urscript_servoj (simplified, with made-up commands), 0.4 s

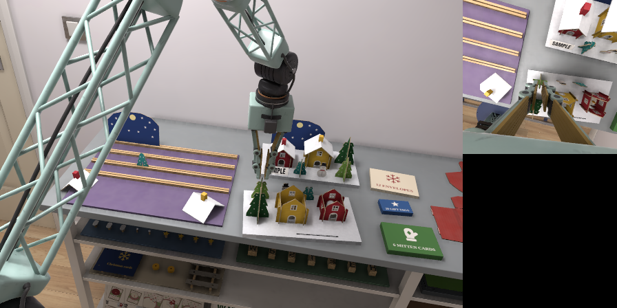R joints 27 37 100 0 43 -35, 728 -356 124, 0 0 -100, 14 -99 0, 12. Torso joints 56. Camera -255 -398 857, 81 12 -57, 18 -98 5
servoj([0.4728, 0.6481, 1.7405, 0.0036, 0.7500, -0.6184])
rq_move(238)
set_torso([0.056])

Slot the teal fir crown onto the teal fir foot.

servoj([0.3991, 0.5933, 1.7561, 0.0060, 0.7934, -0.7580])
rq_move(223)
